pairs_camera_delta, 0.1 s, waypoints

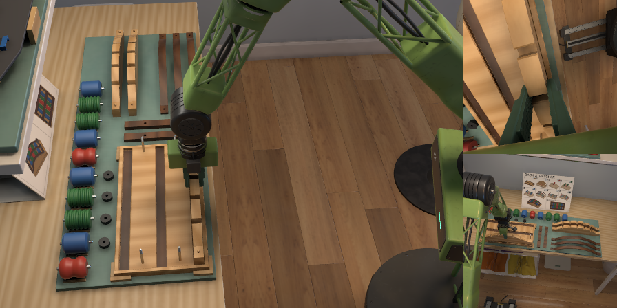R -89 73 1478, -1 67 74, 100 -6 7, 22. Base. Camera 2001, 1 -68 -73

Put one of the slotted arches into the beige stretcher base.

position x=+0 y=+2 z=-1 rotation rx=-0.1 ry=+0.0 rz=+0.0 grip=-9 | base forward=+0 left=+0 turn_left=+0.0
